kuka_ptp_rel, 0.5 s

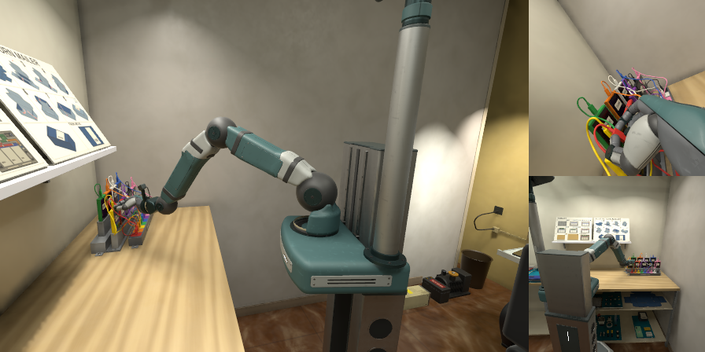R joints 25 57 88 -44 83, 773 -293 163, 95 22 -23, 22 -98 -2, 0, tips 17 35 106, 18 58 107, 6 43 72. Torso joints 650. Base. Camera 251 696 501, -6 -98 -20, -100 6 3

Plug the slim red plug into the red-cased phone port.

PTP_REL {A1 0.21, A2 -3.12, A3 0.07, A4 9.97, A5 -5.57}
GRIP(0.0)
SET_middle({middle_x 0.0, middle_y -0.1, middle_z -1.3})
